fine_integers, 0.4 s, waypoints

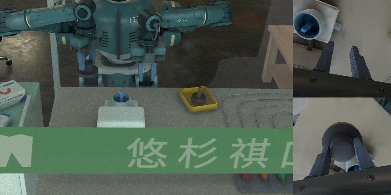R 373 -108 169, -1 0 -100, -77 64 0, 40. L 446 99 163, 4 -1 -100, -11 99 -1, 30. Base. Camera 1871 12 1032, -83 5 -56, 4 100 4
37322,-10825,16919,13235,-28397,4,4030,44559,9903,16329,-1687,31023,-119,3005,0,0,0

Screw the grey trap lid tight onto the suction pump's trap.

42702,-3287,17319,12816,-28614,-11,3032,43429,19464,16902,-1697,31027,43,8072,24,3,0
